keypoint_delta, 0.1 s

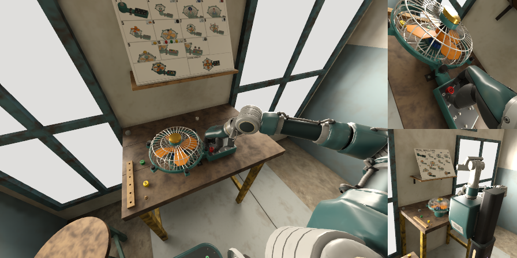R 73 442 373, 0 100 1, -83 0 56, 5, tips 17 34 124, 15 64 125, 7 45 62, -10 43 55, -22 42 51. Base. Head -21 43. Camera 498, -1 66 75, 100 2 0

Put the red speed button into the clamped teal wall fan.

R501493500503500498495500503t500499500i501501500m500499501r500500500l500500500 B500500500
